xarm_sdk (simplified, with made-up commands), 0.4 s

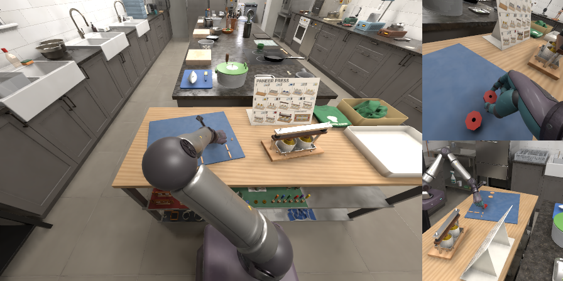R 583 129 893, 35 20 -91, 49 -87 0, 16, tips 15 25 125, 15 69 125, 7 45 63, -10 42 56, -22 42 51. Base. Head 0 48. Camera 21 155 1511, 67 0 -74, 0 -100 0
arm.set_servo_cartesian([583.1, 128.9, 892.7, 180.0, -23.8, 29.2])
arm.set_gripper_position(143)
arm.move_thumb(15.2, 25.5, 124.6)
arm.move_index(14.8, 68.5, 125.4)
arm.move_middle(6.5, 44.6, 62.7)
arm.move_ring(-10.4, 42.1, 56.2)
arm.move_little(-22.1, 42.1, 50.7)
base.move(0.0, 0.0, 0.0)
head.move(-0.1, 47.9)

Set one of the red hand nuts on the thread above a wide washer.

arm.set_servo_cartesian([583.1, 128.9, 878.0, 180.0, -23.9, 29.1])
arm.set_gripper_position(9)
arm.move_thumb(15.4, 32.0, 123.0)
arm.move_index(16.3, 62.0, 123.9)
arm.move_middle(6.5, 44.6, 62.6)
arm.move_ring(-10.3, 43.0, 56.3)
arm.move_little(-21.5, 41.7, 50.9)
